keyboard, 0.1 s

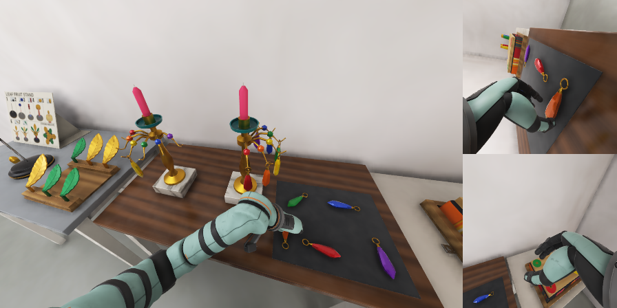R 459 25 78, -22 82 52, 92 0 40, 36, tips 12 15 105, 18 63 106, 4 64 106. L 137 479 228, 12 88 46, -97 0 24, 23, tips 13 -14 104, 13 -64 105, 5 -36 63. Base. Head 15 25. Camera 506, -4 63 77, 100 7 0

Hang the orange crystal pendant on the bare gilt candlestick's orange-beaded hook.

L> f5 x6 thumb 0 -1 0 index 0 2 0
